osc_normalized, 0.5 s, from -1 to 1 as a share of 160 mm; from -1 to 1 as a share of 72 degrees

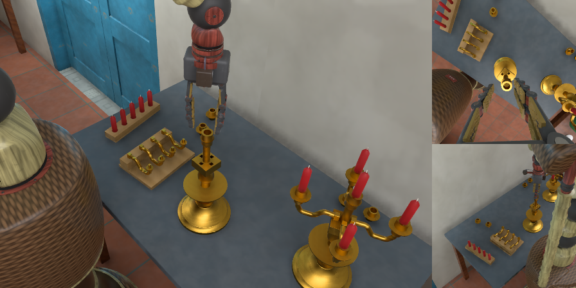R 430 -196 1090, -1 -1 -100, 69 -72 0, 50. Base. Camera -22 -741 1700, 48 53 -70, 77 -64 4

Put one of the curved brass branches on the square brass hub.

[-0.019, 0.265, 0.129, -0.022, 0.011, 0.531, 0.58, 0.000, 0.000, 0.000]
